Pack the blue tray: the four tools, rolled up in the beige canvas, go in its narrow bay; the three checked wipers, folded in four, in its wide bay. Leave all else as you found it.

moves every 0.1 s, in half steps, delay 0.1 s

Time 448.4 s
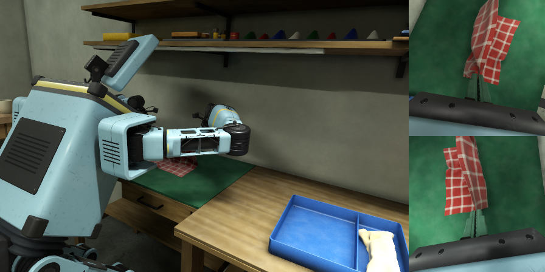C516 R489604554466590526541490591002e528564464 L432605582542590491459510409002e334575592

R479524465507506495500 L489526483506508500500
R480526467507506495500 L487526484508508499500
R480528467505506496500 L489526483507506497500
R480530467505506496500 L489528483507506497500
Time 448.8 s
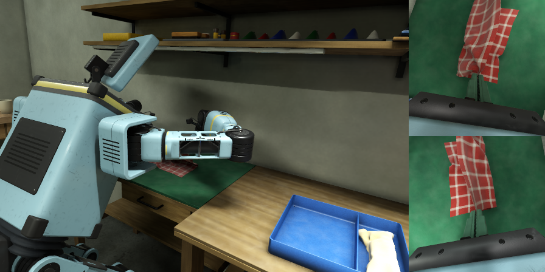C516 R484609546471590532545483588002e529566456 L429611578543590495455517412002e330578592

R480530469506506493500e502502473 L489528483508506499500
R479530472506506493500 L489526485508506499500
R479530472507506495500 L491528484507506497500
R480532469507508495500 L491528484509506496500
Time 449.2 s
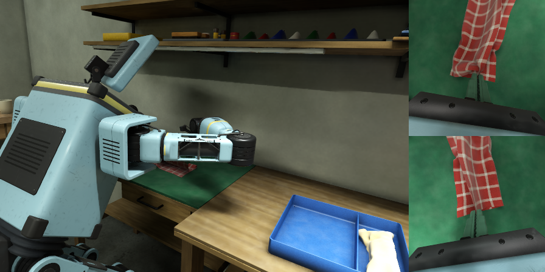C516 R479616540477590537549477584002e529568450 L427617575544590498451522416002e328581591

R481532471507506495500 L489528485510506498500
R484532477506504493500 L489530485508504499500
R488534481504504494500 L493532488506502500500
R493528488503504497500 L494528492504502500500
